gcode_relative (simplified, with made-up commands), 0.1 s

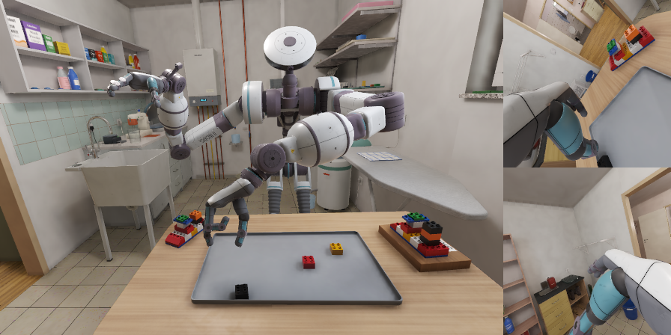R 567 -547 495, 82 20 -54, 45 -80 39, 119, tips 21 -14 152, 30 130 154, 6 130 155. L 840 -206 111, 46 -1 -89, -6 100 -4, 36, tips 21 -19 153, 22 -97 154, 8 -54 93. Camera 1380 -53 482, -95 -12 -29, -11 99 -5

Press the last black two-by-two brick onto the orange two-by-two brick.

T2 G91 G1 X16.0 Y10.9 Z-3.4 A0.2 B-0.5 C1.6 S36.7
